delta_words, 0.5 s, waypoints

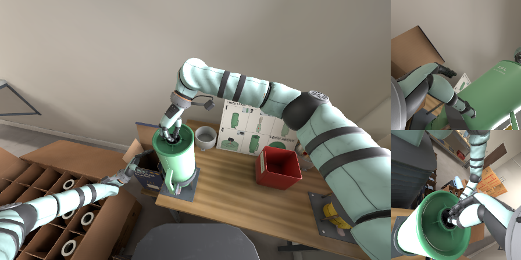R -75 370 297, 0 100 0, -78 0 -63, 0, tips 15 34 104, 21 46 105, 5 46 106. L -204 552 307, 95 -31 -5, -3 5 -100, 81, tips 13 11 103, 17 -85 105, 3 -90 105. Base. Head 0 45. Camera 736, 0 75 66, 100 0 0

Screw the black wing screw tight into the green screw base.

R down 4 away 1 cw 58t503525487i496485493m499490495 L right 0t500499500i500496499m500500500 B500500500
